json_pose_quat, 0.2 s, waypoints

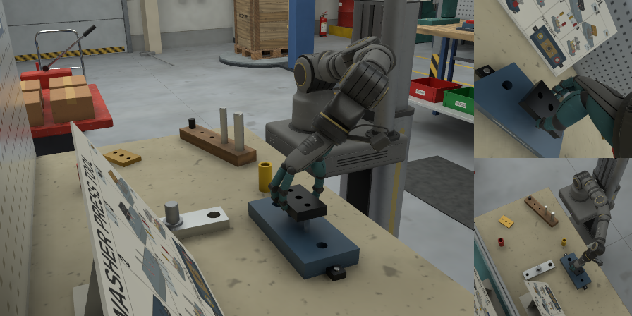R 381 491 79, 1 -12 -99, 100 -1 1, 50, tips 12 8 105, 20 70 105, 5 70 106. Base. Camera 722 1095 442, -33 -86 -38, -93 37 -3
{"arm": {"position": [0.381, 0.491, 0.079], "rotation": [0.046, 0.711, 0.701, -0.037], "gripper": 0.050, "thumb": [0.012, 0.008, 0.105], "index": [0.020, 0.070, 0.105], "middle": [0.005, 0.070, 0.106]}, "base": [0.000, 0.000, 0.000]}

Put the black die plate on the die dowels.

{"arm": {"position": [0.380, 0.491, 0.077], "gripper": 0.035, "thumb": [0.014, 0.039, 0.098], "index": [0.018, 0.053, 0.103], "middle": [0.004, 0.054, 0.102]}}
